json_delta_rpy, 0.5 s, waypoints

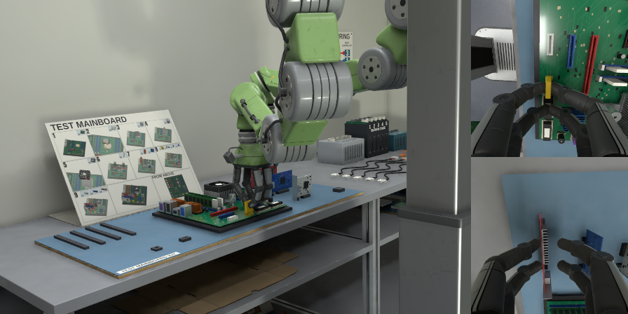R 645 -290 951, 0 0 -100, -100 -2 0, 23, tips 19 -20 147, 18 19 147, -18 19 147, -18 -20 147. L 425 -3 916, -2 2 -100, 100 3 -2, 0, tips 18 6 145, 18 -10 145, -18 -5 145, -18 5 145. Base. Camera -552 967 1258, 72 -68 -16, -69 -72 -4

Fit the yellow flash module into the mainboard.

{"right": {"position": {"x": 9.2, "y": 1.8, "z": -26.6}, "rotation": {"roll": 0.1, "pitch": 0.1, "yaw": 0.5}, "thumb": {"thumb_x": 0.0, "thumb_y": 0.6, "thumb_z": -0.1}, "index": {"index_x": 0.0, "index_y": 0.1, "index_z": 0.0}, "middle": {"middle_x": 0.0, "middle_y": 0.1, "middle_z": 0.0}, "ring": {"ring_x": 0.0, "ring_y": -0.1, "ring_z": 0.0}}, "left": {"position": {"x": -0.1, "y": -0.5, "z": 8.6}, "rotation": {"roll": -0.4, "pitch": 0.9, "yaw": 0.0}, "grip": 0.04, "thumb": {"thumb_x": 0.0, "thumb_y": 3.0, "thumb_z": 0.2}, "index": {"index_x": 0.0, "index_y": -1.8, "index_z": 0.5}, "middle": {"middle_x": 0.0, "middle_y": -3.1, "middle_z": 0.1}, "ring": {"ring_x": 0.0, "ring_y": 2.8, "ring_z": 0.2}}}
